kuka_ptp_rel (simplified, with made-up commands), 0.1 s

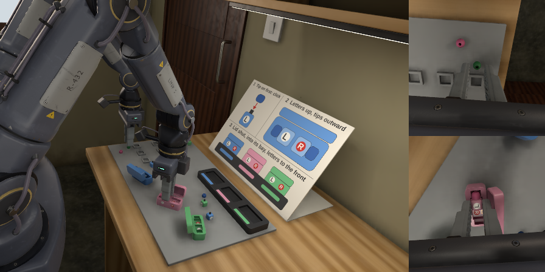R joints -31 41 -16 109 -14 39 76, 422 -87 44, 0 0 -100, 73 69 0, 15. L joints -1 30 -5 114 -29 39 18, 414 234 37, 0 0 -100, 3 100 0, 20. Torso joints 439. Base. Camera 131 -673 531, 49 76 -43, 87 -48 13

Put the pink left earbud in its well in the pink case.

R: GRIP(11.2)
L: PTP_REL {A1 0.14, A2 0.72, A3 -0.19, A4 -0.10, A5 -0.21, A6 -0.68, A7 0.10}
